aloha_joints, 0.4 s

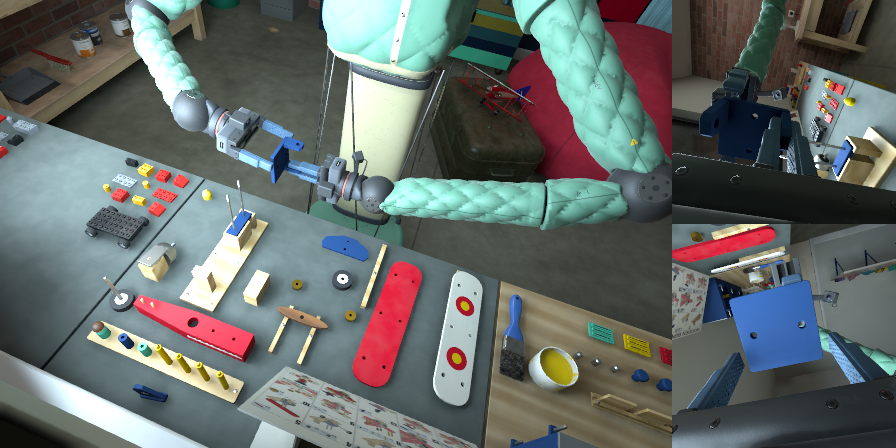R joints 11 58 -38 128 122 -41 -75, 500 -114 286, -1 98 -18, -100 -1 0, 98. L joints 58 44 -105 121 -141 -18 -81, 475 -85 223, 0 -100 0, 0 0 -100, 10. Torso joints 839. Base. Camera 1080 187 854, -60 -15 -78, -35 93 9
[1.010, 0.764, -1.840, 2.110, -2.465, -0.310, -1.409, 0.09, 0.191, 1.006, -0.658, 2.228, 2.138, -0.724, -1.308, 0.89, 0.839, 0.000, 0.000, 0.000]

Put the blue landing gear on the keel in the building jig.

[1.010, 0.764, -1.840, 2.110, -2.466, -0.311, -1.408, 0.00, 0.191, 1.005, -0.657, 2.227, 2.139, -0.726, -1.310, 0.53, 0.839, 0.000, 0.000, 0.000]
